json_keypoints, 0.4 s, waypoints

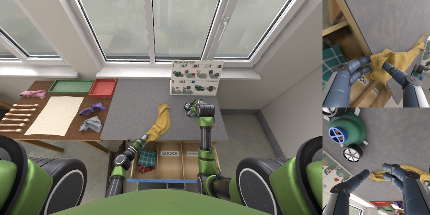R 529 -194 892, 25 27 -93, -92 37 -14, 29, tips 0 -24 145, 12 22 147, -12 23 147. L 355 111 762, 54 -34 -77, 65 -41 64, 24, tips 0 22 144, 12 -20 146, -12 -19 146. Base. Head 0 57. Camera 100 0 1601, 54 0 -84, 0 -100 0
{"right": {"points": [498.8, -226.6, 1003.8, 551.6, -203.6, 895.7, 506.7, -185.4, 888.7], "thumb": [0.0, -23.7, 145.4], "index": [11.5, 22.0, 146.9], "middle": [-11.5, 22.7, 146.6]}, "left": {"points": [289.9, 152.7, 853.9, 368.9, 102.4, 775.7, 340.5, 120.4, 747.7], "thumb": [0.0, 21.7, 144.4], "index": [11.5, -19.6, 146.0], "middle": [-11.5, -18.7, 145.6]}, "base": [0.0, 0.0, 0.000], "head": [0.002, 0.999]}

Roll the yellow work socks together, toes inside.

{"right": {"points": [499.4, -227.0, 1003.4, 552.5, -204.1, 895.4, 506.9, -185.6, 888.3], "thumb": [0.0, -23.7, 145.3], "index": [11.5, 21.5, 146.6], "middle": [-11.5, 23.5, 147.0]}, "left": {"points": [285.1, 156.4, 854.2, 362.6, 107.1, 774.9, 339.3, 121.8, 751.2], "thumb": [0.0, 17.1, 143.7], "index": [11.5, -16.9, 145.3], "middle": [-11.5, -16.6, 145.6]}, "base": [0.2, 0.0, 0.000]}
